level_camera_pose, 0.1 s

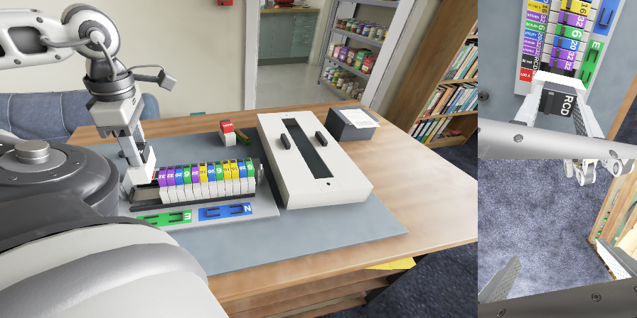R 430 112 -183, 0 100 0, -66 0 75, 110. L -200 261 331, 0 100 0, 16 0 -99, 42. Base. Head 49 40. Camera 412, 0 64 77, 100 0 0
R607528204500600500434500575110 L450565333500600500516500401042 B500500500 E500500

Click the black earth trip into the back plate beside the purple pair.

L450566333500600500516500401029
